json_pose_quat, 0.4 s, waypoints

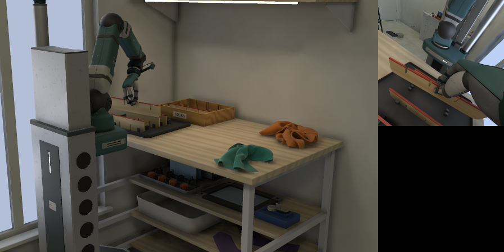R 382 157 122, 3 -31 -95, -99 -15 2, 0, tips 15 40 125, 21 55 125, 4 55 125. Base. Camera -1056 -1579 587, 70 67 -25, 70 -72 1
{"arm": {"position": [0.382, 0.157, 0.122], "rotation": [0.110, 0.750, -0.642, 0.113], "gripper": 0.000, "thumb": [0.015, 0.040, 0.125], "index": [0.021, 0.055, 0.125], "middle": [0.004, 0.055, 0.125]}, "base": [0.000, 0.000, 0.000]}

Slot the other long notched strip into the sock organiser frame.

{"arm": {"position": [0.382, 0.157, 0.136], "rotation": [0.112, 0.751, -0.641, 0.113], "thumb": [0.016, 0.048, 0.122], "index": [0.021, 0.050, 0.124], "middle": [0.004, 0.052, 0.124]}}
